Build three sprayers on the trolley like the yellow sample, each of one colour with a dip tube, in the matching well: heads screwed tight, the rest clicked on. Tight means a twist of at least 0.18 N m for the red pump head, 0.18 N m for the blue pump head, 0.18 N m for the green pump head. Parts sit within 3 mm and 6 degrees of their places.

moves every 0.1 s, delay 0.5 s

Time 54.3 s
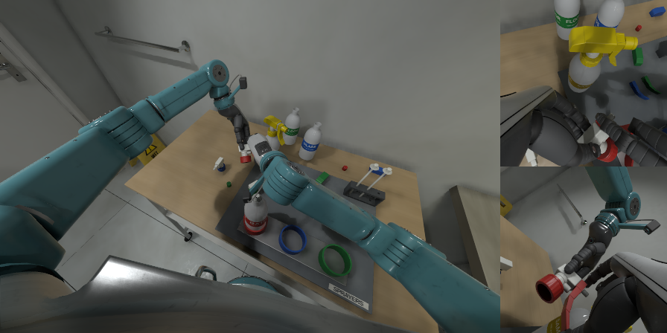C552 R506597339507584554463452580049t515504624i515592625m506545563e575594267 L494598348515558420463428441013t515469624i520440625m504441625e432558316

R500496497m500500505e501497503
Rm500500504
hold
Rm500500501
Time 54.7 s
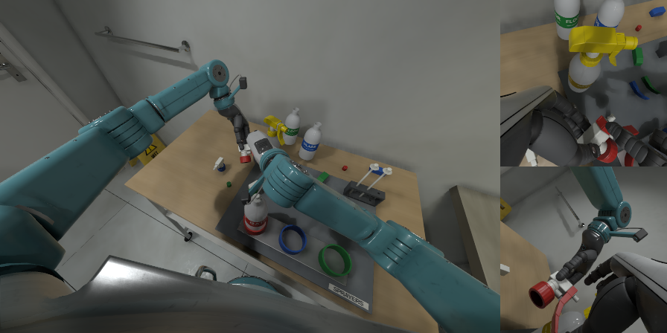C552 R505591335507584554463452580059t515497624i515598625m506544568e574593268 L494598348515558420463428441013t515469624i520440625m504441626e432558316

Rm500500501
Ri501501500m500500501
Rt500498500i502503500m499501512
Rt500495500i504506500m498509532
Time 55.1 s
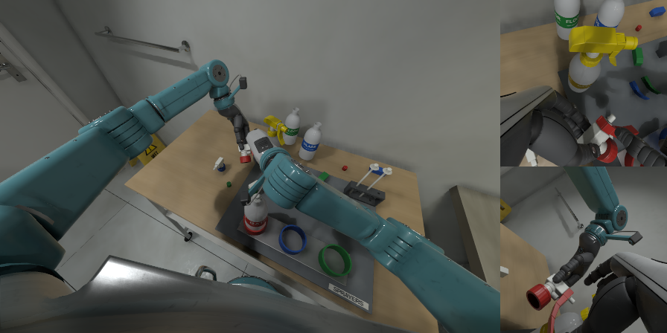C552 R505589334507584554463452580060t515496624i515597625m506544574e574592269 L494598348515558420464428441013t515469624i520440625m504441626e432558316

Rt500493499i505507499m498537547
Rt501494499i504506499m498559539
Rm499554520
Rm500527503
Rt500499500m501512499
hold
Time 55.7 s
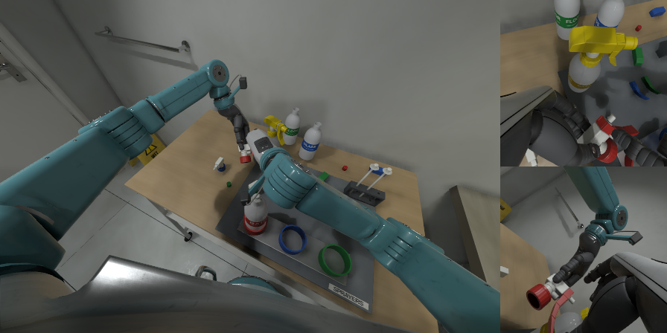C552 R505589334507584554463452580067t515492624i518602625m505546595e574592269 L494598348515558420463428441013t515469624i520440625m504441626e432558316

hold
R500492500t500505501i500494501m500492500 Lt501489497
R501484500499501501500t500511501i500489501m500488500
R508477501497503502500t500513501i500489500m500488500
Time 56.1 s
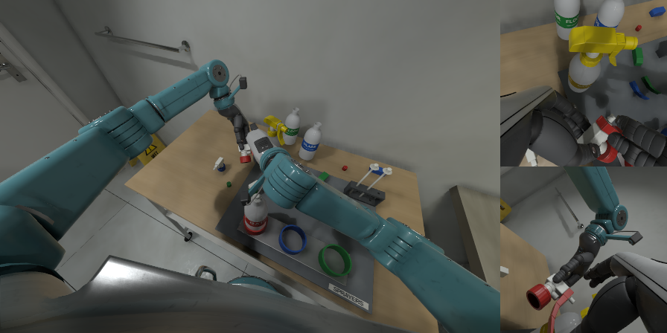C552 R505589334507584554463452580096t515488623i521605624m504602625e574592269 L494598348515558420463428441013t515469624i520440625m504441626e432558316

R517475502496506503500t500512501i501493499m500488500
R532480504494508504500i501493499m500488500
R545489505493509505500t500505498i500489500m500488500
R553496506492510505500t500508499i500488500m500488500e528496493
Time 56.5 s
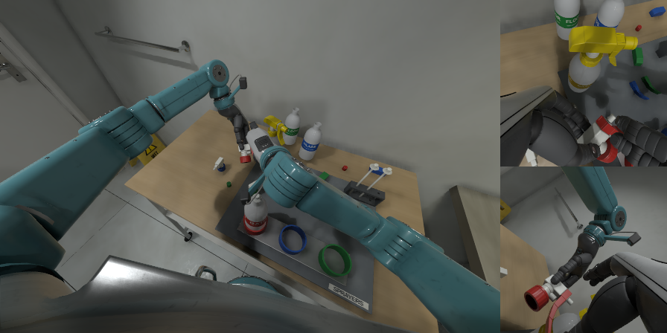C552 R505587334507584554464452580096t515489623i521601626m504602625e574592269 L494598348515558420464428441013t515469624i520440625m504441626e432558316

R555499506492511505500t500511500i500489500m500495500e529496491
R556499506492511505500t500511500i500495500m500495500e527496490
R556500506492511505500t500505500i500496500e526497489
R555500507493512505500t500503500e524495490
